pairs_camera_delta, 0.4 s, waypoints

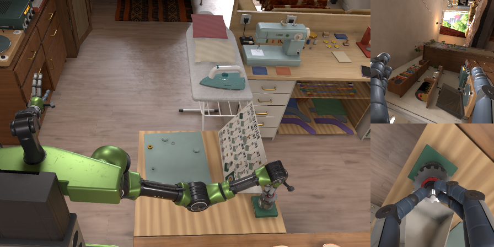R 404 320 1559, -8 70 71, -71 46 -53, 13, tips 0 -17 145, 12 12 146, -12 15 147. L -699 -191 1637, 5 -90 43, -6 43 90, 126, tips 0 75 145, 12 -74 147, -12 -74 147. Base. Camera 2203, 7 -70 -71

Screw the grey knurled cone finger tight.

R: position x=-1 y=+0 z=+2 rotation rx=+0.0 ry=+2.6 rz=+2.0 grip=+6 thumb thumb_x=+0 thumb_y=-3 thumb_z=+0 index index_x=+0 index_y=+4 index_z=+0 middle middle_x=+0 middle_y=+4 middle_z=+0 | L: position x=+0 y=+0 z=+0 rotation rx=+0.0 ry=+0.1 rz=+0.0 | base forward=+0 left=+0 turn_left=+0.0
